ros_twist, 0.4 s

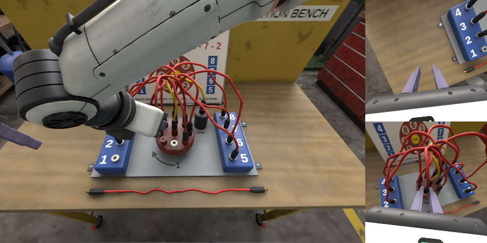R 401 65 180, 51 -23 -83, -40 -91 0, 17. L 378 446 121, 17 -4 -98, -25 -97 0, 39. Base. Head 0 50. Camera 148 0 491, 64 0 -77, 0 -100 0

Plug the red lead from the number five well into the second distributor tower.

right_twist: {linear: {x: 0.011, y: -0.006, z: -0.096}, angular: {x: 0.00, y: 0.00, z: 0.00}}
right_gripper: {position: 0.000}
left_twist: {linear: {x: 0.000, y: 0.000, z: 0.000}, angular: {x: 0.00, y: 0.00, z: 0.00}}
left_gripper: {position: 0.039}
cmd_vel: {linear: {x: 0.000, y: 0.000}, angular: {z: 0.000}}
head: {pan: 0.00, tilt: 0.00}
